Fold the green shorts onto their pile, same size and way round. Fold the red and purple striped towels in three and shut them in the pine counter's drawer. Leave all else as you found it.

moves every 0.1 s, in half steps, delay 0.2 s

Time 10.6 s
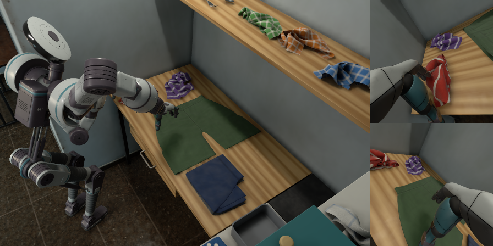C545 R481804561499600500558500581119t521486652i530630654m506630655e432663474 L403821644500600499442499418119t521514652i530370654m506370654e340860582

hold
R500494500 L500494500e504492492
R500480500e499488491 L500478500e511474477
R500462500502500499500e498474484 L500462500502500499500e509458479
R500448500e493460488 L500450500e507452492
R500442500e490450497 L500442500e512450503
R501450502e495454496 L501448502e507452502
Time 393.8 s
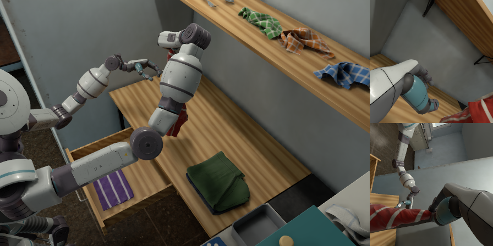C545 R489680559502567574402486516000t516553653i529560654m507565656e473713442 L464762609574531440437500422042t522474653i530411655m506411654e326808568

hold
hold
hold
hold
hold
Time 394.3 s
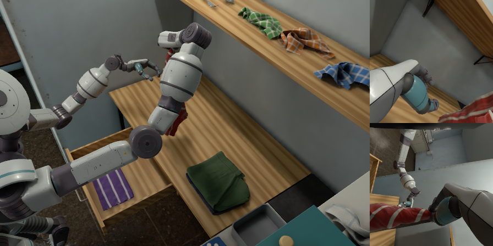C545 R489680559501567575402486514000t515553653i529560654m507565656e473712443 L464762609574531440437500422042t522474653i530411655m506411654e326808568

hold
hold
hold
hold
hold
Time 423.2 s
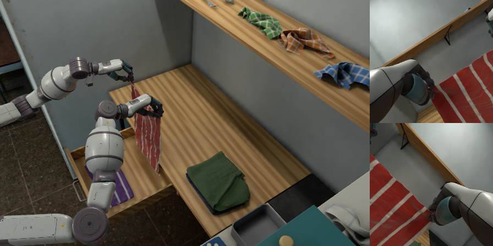C545 R476738508559579519561441553000t518553653i530563655m507564656e433743372 L436738569553581525427559466000t522446651i531431654m506436652e294776552

hold
hold
hold
hold
R492508496502500499500e501502492 L492510496
R484518492e501510484 L483520490500500497500
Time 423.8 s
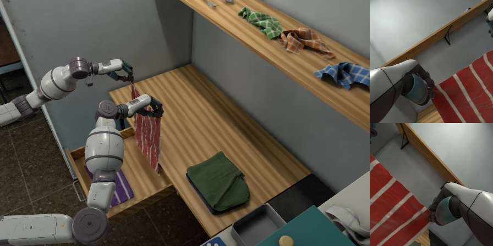C545 R476738508559579519561441553000t518553653i530563655m507564656e433743372 L436738569553581525427559466000t522446651i531431654m506436652e294776552

R475528486503500498500e500518480 L475530483502500496500
R469532481 L467532479502500496500
R464536477502500496500 L464536477502500496500
R462536475502500496500 L464534477
R462536475502502496500 L465536476500500497500e452526498
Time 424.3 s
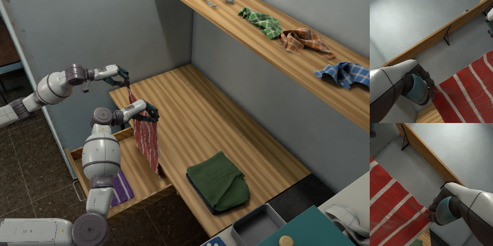C545 R470745505560577521560439552000t518552653i530563655m507564656e433746368 L430745566555579526428561467000t522446651i531431654m506436652e287782551

R464536477503502498500 L464536477502500496500
R465536479e498518477 L464538477
R466538478502500499500 L466536478502500499500
R466536478500500497500 L468536476500500497500
R466540478500500497500 L467540475
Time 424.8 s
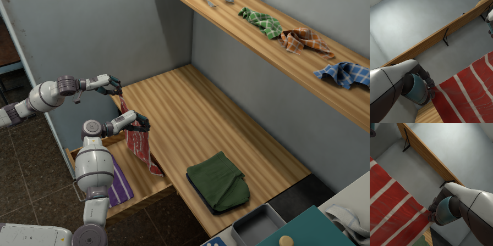C545 R460754499563575523558436550000t518552653i530563655m507564655e433753361 L420754560558577527430564468000t522446651i531431654m506436652e274790550

R466538478 L466540478502500499500
R465538479502500499500e495520484 L465538479502500499500
R465536479e495518484 L466538478
R466536478502502499500e494520485 L466536478502500499500
R465538476e494520485 L465536476
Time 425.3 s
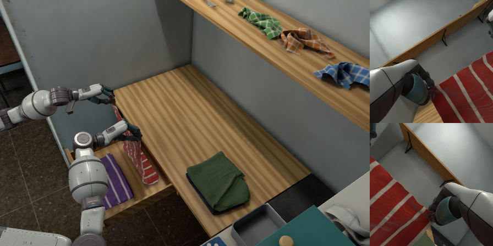C545 R451764493564573524557434549000t518552653i530563655m507564655e431759355 L411765553560575528432566468000t522446651i531431654m506436652e262797547

R464538477 L465538476
R464536477500500500500 L465536476
R464534477 L465534476
R464534477 L462534475499500498500
R462530475e493516488 L462530475e451510486
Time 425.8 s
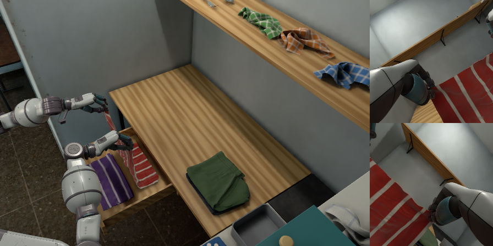C545 R441774486565572524556433549000t518552653i530563655m507564655e429765351 L401774547560575528432566469000t522446651i531431654m506436652e250802543

R460526475e495512489 L461528474500500500500
R460524475500500497500e495514489 L460524472
R458524473e493518490 L458524473
R458520473e494516492 L460520472
R464514477 L465514476
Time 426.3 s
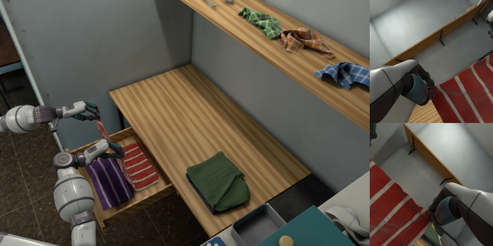C545 R430782479565572525556432548000t518552653i530563655m507564655e427770347 L391782540561574528433567468000t522446651i531431654m506436652e237805539

R473510483 L473510483
R486504491 L486504491
hold
hold
hold
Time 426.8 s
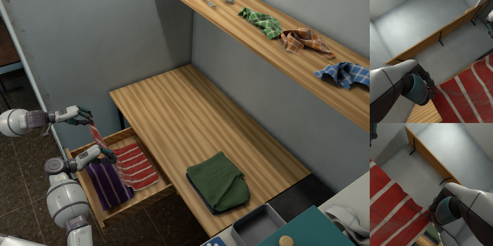C545 R423784475565571525556432548000t518552653i530563655m507564655e426773345 L383784535561574528433567468000t522446651i531431654m506436652e229806536

hold
hold
hold
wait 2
R503500500 L501500502
R510500507500500503500 L510500507
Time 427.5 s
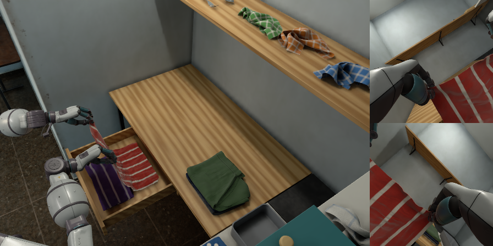C545 R423784475565572525556433549000t518552653i530563655m507564655e426773345 L384784535561574528433567468000t522446651i531431654m506436652e229806537

R522500514498502504500 L522500514500502503500
R535500521496502505500e507486510 L535500521499502506500
R544502527495500506500e507482510 L542502531498500507500
R546502529495500506500e507484512 L545504531496500508500
R546504529495500506500e505490511 L547504530498500507500
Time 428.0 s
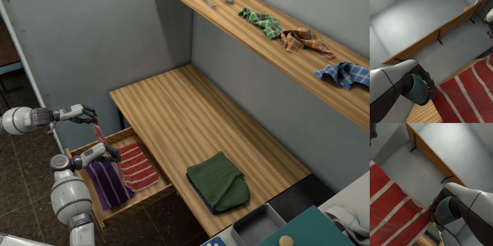C545 R428785478563574522558436550000t518552653i530563655m507564655e427772347 L389784539559576527431565469000t522446651i531431654m506436652e233805539

R546508529496500505500e504492512 L546506529496500505500
R546512529496500505500e504494512 L544510530496500505500
R543516528496498505500e502496513 L543516528498500507500
R542518527496498505500e502498513 L540518528498500507500
R538522525496500505500e501500514 L538522525496500505500
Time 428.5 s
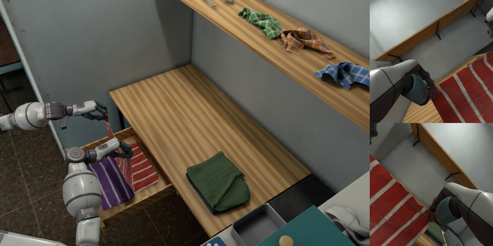C545 R440787485559578519561441552000t518553653i530563655m507564656e428769351 L400787546554580525427560467000t522446651i531431654m506436652e246804542

R535528521496500505500 L535526524496500505500
R533534521496500505500 L534532522498500504500
R531540519496500505500 L533538521498500504500
R531542522498500504500 L531542522498500504500
R533540521498500504500e498506514 L531540522498500504500
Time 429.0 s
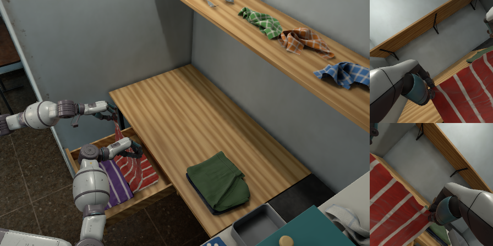C545 R450795492555582515564447555000t518553653i530564655m507564656e428770355 L411795553549584523423554465000t522446651i531431654m506436652e256804543

R531542519496500505500e499502516 L530542520498500507500
R531540519496500505500 L530540520
R530542520 L531542519498500504500
R531540519497500502500 L533540521498500504500
R531538519 L532536524498498504500
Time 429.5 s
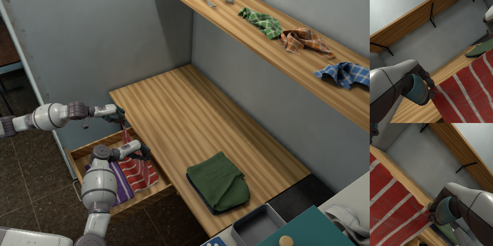C545 R459807498551585512567452557000t518553653i530564655m507564656e427772359 L420806559545587521421549464000t522446651i531431654m505436652e263805541

R531538519500500503500e497504520 L533538521
R531540519498500504500 L531538522500500503500
R533536521 L531536522500500503500
R530540520497498502500 L531538522500500503500
R530540520 L530540520498500504500
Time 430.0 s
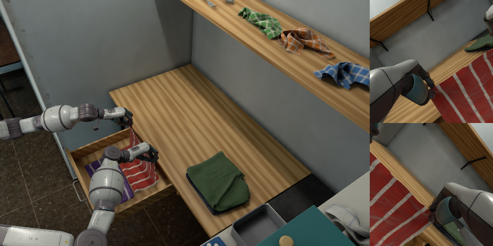C545 R468817503549587510568455558000t518553653i530564655m507564656e426774365 L428817564542589520419546463000t522446651i531431654m505436652e271806539

R531538519500500503500 L531536519e530496498
R529538519500500503500 L531536519498500501500
R526530516498500501500 L525532517498500501500
R519522513498500501500e499500518 L518522511
R509510506 L510510507
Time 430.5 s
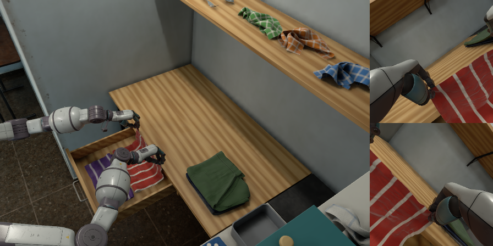C545 R476828509547588509569457559000t518553653i530564655m507564656e424778371 L437827570539590518418543463000t522446651i531431654m505436652e280806538

R503502500
hold
L497500500
hold
hold
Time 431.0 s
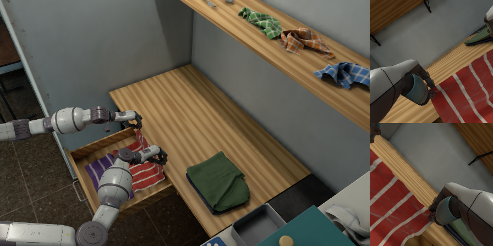C545 R477830510547588508569458559000t518553653i530564655m507564656e424778374 L439829571539590518418543463000t522446651i531431654m505436652e283806537

hold
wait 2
R509496506 L508498507
R517494513 L517496513500498503500
R521492515 L521494515
R519496513 L518494511
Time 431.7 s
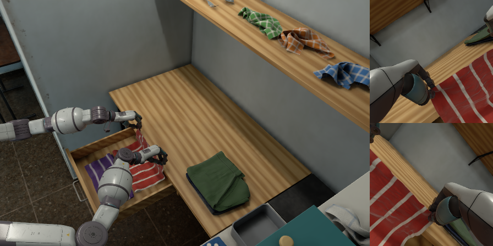C545 R478830510547588509569458559000t518553653i530564655m507564656e424778374 L439829571539590518418543463000t522446651i531431654m505436652e283806537

R510496507 L510498507
hold
R494504495 L495506496
R489514491 L487512492
R482524489500500497500 L482522489500500497500
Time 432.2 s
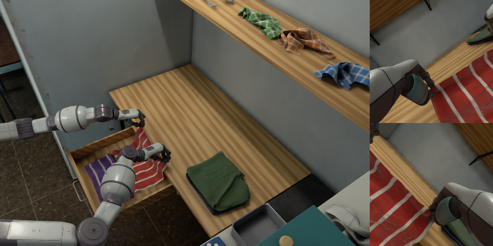C545 R482828513546588508569458559000t518553653i530564655m507564656e424777377 L443829574538591518418542462000t522446651i531431654m505436652e287804537

R478526486e497512485 L478526486
R474528484502500499500e497512482 L475530483502500499500
R475526483502500499500 L475526483502500499500
R474530482 L474528482500500497500
R475528483502500499500 L474528482
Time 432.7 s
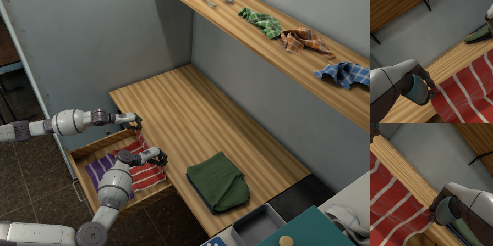C545 R477834510548587509568456559000t518553653i530564655m507564656e423780374 L438834571539590519418543462000t522446651i531431654m505436652e281808536

R475526483 L475528483502500499500
R474528484500500497500 L475528486502500499500
R477528485 L475528483
R474530484e495514486 L475528483500500497500
R475528483502502499500e495512486 L475528483e470514490
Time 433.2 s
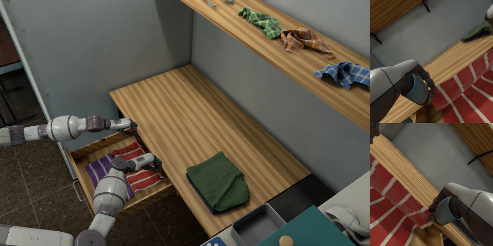C545 R470841505549586511567455558000t518553653i530564655m507564656e421786369 L431841566541589519419545462000t522446651i531431654m505436652e273814532

R475528483 L474530484
R475528483502500499500 L475528486502500499500
R475530483 L475532483502500499500
R475528483500500497500 L477528482
R474528484 L475526483500500497500
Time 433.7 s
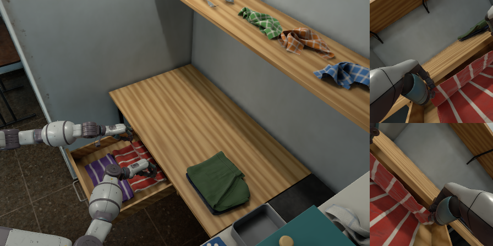C545 R463849501550586511567453558000t518553653i530564655m507564656e419790365 L424849562542589520420547463000t522446651i531431654m505436652e265818529

R474528484502500499500e493514488 L474528482
R473526483e493512488 L473526483502500499500
R474526482502500499500e491514484 L473526483502500499500
R474522482e489514485 L474524482500500497500
R478520484e492512489 L478520484
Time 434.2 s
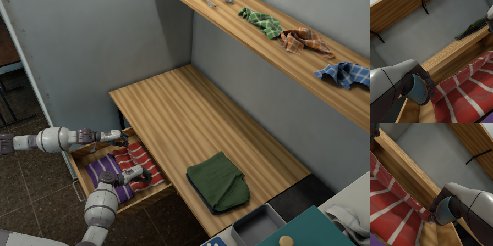C545 R456856496551585513566452557000t518553653i530564655m507564656e416795361 L417856557543588521421548463000t522446651i531431654m505436652e258823524

R485514489500500497500 L483514490502500499500
R492508496
L499502498
hold
hold
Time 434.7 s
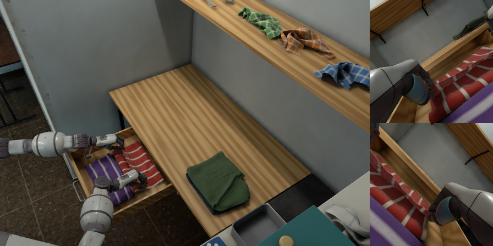C545 R451861493553584514565450557000t518553653i530563655m507564656e414798358 L412861554545587521421550463000t522446651i531431654m505436652e252826520

R499500498
hold
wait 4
R495498496 L494498495
R487496492 L487496492
R483494490500502503500 L485494489
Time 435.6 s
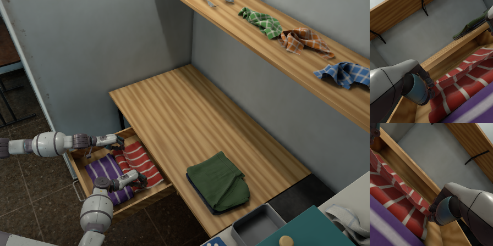C545 R451861493553584513565450557000t518553653i530564655m507564656e414798358 L412861554545587521421550464000t522446651i531431654m505436652e252826520

R486494491 L486494491m501504498
R491496494500500500500t506520491i499489495m499494495 L492498493t502487495i498511496m501499500
R498500497t504498498i500505499m499508499 Lt501506500i498497499m500490502
Rt504483500i500516500m500511498 Lt500518502i499488500m500484502
Rt504480501i500518501m500515500 Lt501521503i499487501m500484502
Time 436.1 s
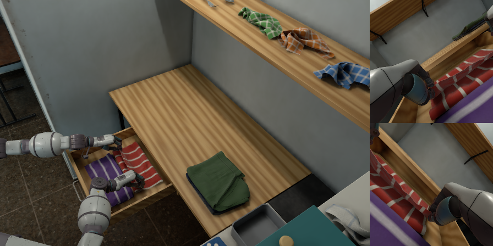C545 R448860491552584513566450557000t518553653i530564655m506564655e414798355 L409860552545587522421550464000t521446651i531431654m506435652e249827519

Rt502483501i500514499m500513500 Lm500491501
Rt500493500i500505499m500507501 Lt500506501
Rt500499500
hold
hold
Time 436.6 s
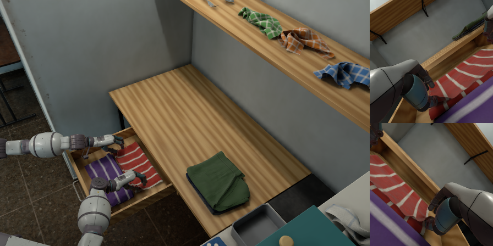C545 R448860491552584513566450557029t521533653i530582654m506582654e414798355 L409860551545587521421550464028t521466653i529418655m506418654e249827519

Rt500501500
hold
L500498500
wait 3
R491500494t500499500i500501500m500501500 L491500494t500501500m500499500
R482498489e501498492 L481498487497500500500
R473496483498500501500e502496486 L471496481
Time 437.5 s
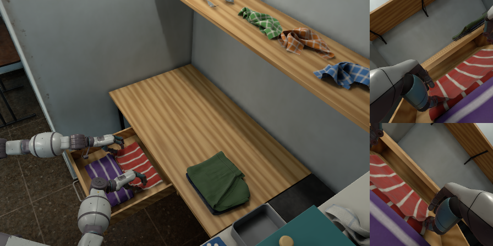C545 R448860491552584513566450557028t521534653i530582654m506582655e414798355 L409860551545587521421550464028t522467654i529418655m506418654e249827519

R467492479e500498483 L466492478498502501500
R462494475497500502500e499500481 L462492475498502504500
R461492477495500504500e500500483 L461492474498500507500
R465488479496500505500e501496484 L466488478498500507500
R471484481495500506500 L471484481498500507500
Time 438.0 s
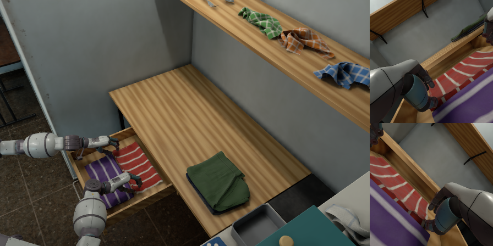C545 R440858486551585512566452557030t521533653i530583654m506583655e414798351 L401858547544588520421548463029t522467653i529418655m506417654e241826519

R478472486495500506500 L479472485498500507500
R482466489495500506500 L483468487496500508500
R487456492495500506500 L487456492496500508500e496472535
R491452494495500506500e517474500 L490452493496500508500
R495450496496500508500 L495450496496500508500
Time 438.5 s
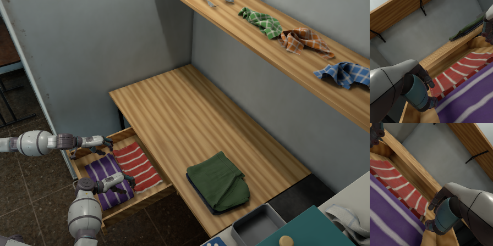C545 R433853481547588509568458559030t521533653i530583654m506583655e415796348 L393852542539591518418542462029t522467653i529418655m506417654e236822522

R499452498498498511500 L499454498496500508500
R502454499502496513500 L500454500496500508500
R504454499506496515500 L500456500496500508500
R504454499507496517500e515468479 L500454500496500508500
R504454499507494517500 L501454502498500507500
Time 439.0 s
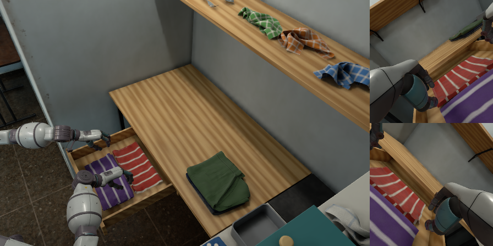C545 R431840480539592508571465561030t521533653i530583654m506583655e418790346 L392840541532594514415535460029t522467653i529418655m506417654e238816530

R503454498505494516500 L501454502498500507500
R503454498505496516500 L501454502496500508500
R502460499505496514500 L501462502
R502472499504496509500 L500472500498500504500
R500486500504498505500 L500486500
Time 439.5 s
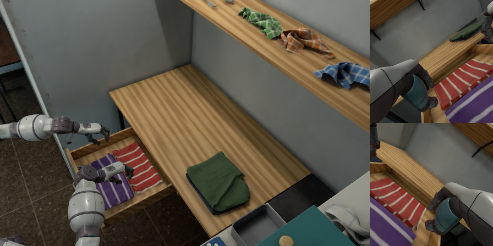C545 R431828480524596515573472563030t521533653i530583654m506583655e422782340 L392827541526596512413528459029t522467653i529418655m506417654e243811536

hold
hold
hold
L485498489500504497500
L467500475501506494500e454490501
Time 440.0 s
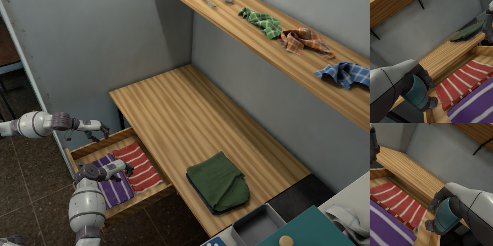C545 R431824480520596517573474563030t521533653i530583654m506583655e422780338 L392824541524596511413526459029t522467653i529418655m506417654e245809538

L449502463504506492500e429488495
L437504457505508489500e415488488
L434506454505510486500e407486484
R500502500 L435510451505510486500e407484481
L436510453506510488500
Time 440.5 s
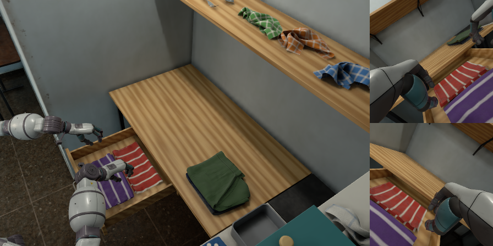C545 R431824480520596517573474563030t521533653i530583654m506583655e422780338 L382824534530595512413533464030t522467653i529418655m506417654e231807536

L436512453505508489500
L436514453503508488500
L435518451503508488500
L435526451503508488500
L437532452503508488500
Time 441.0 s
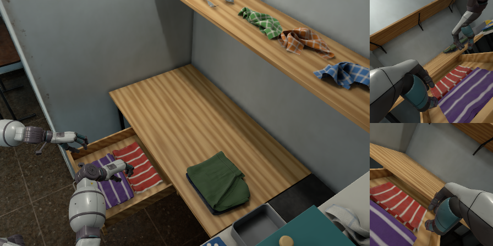C545 R431824480520596517573474563030t521533653i530583654m506583655e422780338 L366826523542590513414544472030t522467653i529418655m506417654e206803529

L441536454503508488500
L449542458503508488500
L457550462503506488500
L464558464502506489500
L472570471502506489500
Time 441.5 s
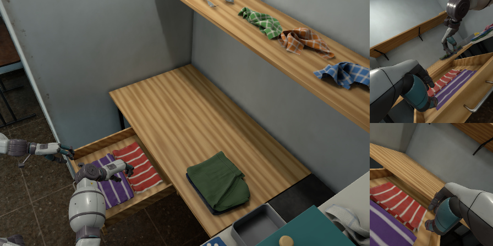C545 R431824480520596517573474563030t521533653i530583654m506583655e422780338 L348834509554583513419556481030t522467653i529418655m506417654e184802511

L479578478502504489500
L492580489500502493500
L503576498
L510564503500500500500
L511548505500500500500
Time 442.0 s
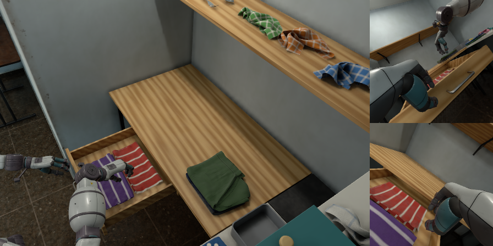C545 R431824480520596517573474563030t521533653i530583654m506583655e422781338 L342852502563577512424564485030t522467653i529418655m506417654e176811486

L508524504
hold
L500500500
hold
L501500502
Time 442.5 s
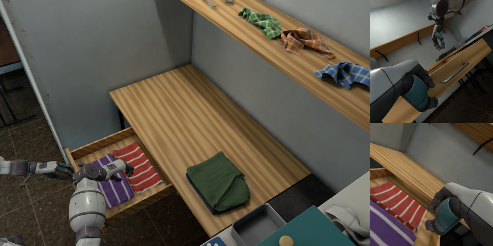C545 R431824480520596517573474563030t521533653i530583654m506583655e422780338 L344863502563577512425564486030t522467653i529418655m506417654e179816482

L510500507
L518500511500498497500
L523502515
L525502517500498497500
L526502518
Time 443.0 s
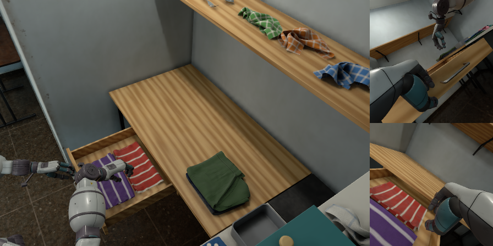C545 R431824480520596517573474563030t521533653i530583654m506583655e422780338 L346863504564576512426565485029t522467653i529418655m506418654e181817483

L526502518502498499500m499497501
L528500522502498499500
L531500522500498497500m499497502
L536500526499496496500m499496502
L543502528499496496500
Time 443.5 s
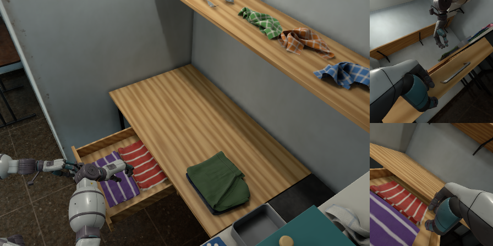C545 R431824480520596517573474563030t521533653i530583654m506583655e422781338 L353863508565574514427567485029t522467653i529418655m506419654e187821484

L549502533502496496500m500496501
L554502537502496496500
L557502540501496494500
L561500542501496494500m500496500
L563500543502494493500
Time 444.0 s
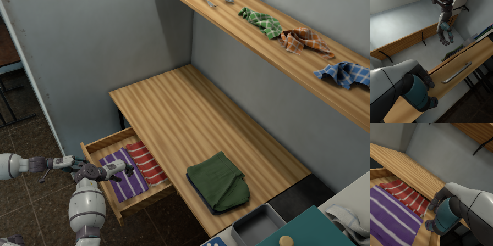C545 R431824480520596517573474563030t521533653i530583654m506583655e422781338 L366864516568571517431570484029t522467653i529418655m506418655e198829486

L565502545502494493500
L566502543502494493500m499496501
L565500545501494494500m499496501
L565502545501494494500
L565502545502496493500
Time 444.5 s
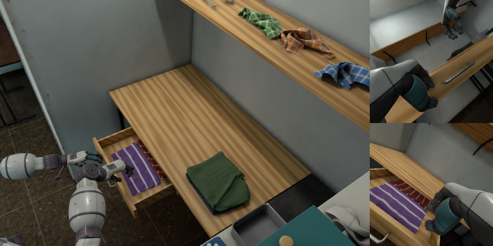C545 R431824480520596517573474563030t521533653i530583654m506583655e422780338 L383864527572566522436575482029t522467653i529418655m506417654e216837486

L566502543502496493500
L566502543502494493500
L565502545501494494500
L563502543501494494500
L562502541501494494500
